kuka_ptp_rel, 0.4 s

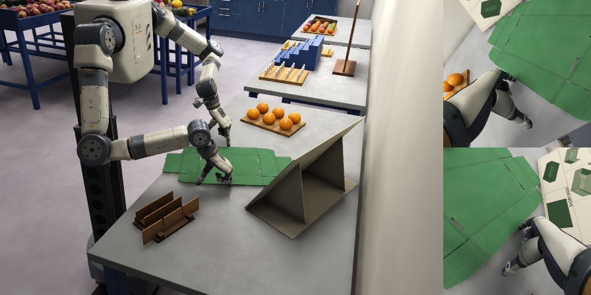R joints 7 30 -16 105 34 -77 -7, 472 -241 873, -18 -11 -98, 86 47 -21, 71, tips 15 -12 123, 15 103 124, 6 44 75, -10 40 66, -22 39 60. L joints 49 38 -90 116 24 -74 73, 403 81 873, -19 6 -98, -95 22 20, 71, tips 15 12 123, 16 -104 124, 6 -44 74, -10 -40 66, -22 -39 60. Torso joints 828. Base. Camera 700 -1263 1624, -17 85 -50, 97 22 4

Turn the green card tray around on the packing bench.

R: PTP_REL {A1 -2.93, A2 -2.12, A3 -2.68, A4 5.13, A5 -4.84, A6 -1.28, A7 4.37}
R: GRIP(68.3)
R: SET_index({index_x 0.2, index_y -5.4, index_z 1.2})
L: PTP_REL {A1 3.81, A2 7.44, A3 -1.17, A4 -2.22, A5 7.25, A6 11.46, A7 -13.48}
L: GRIP(75.0)
L: SET_index({index_x -0.5, index_y 0.5, index_z -1.0})
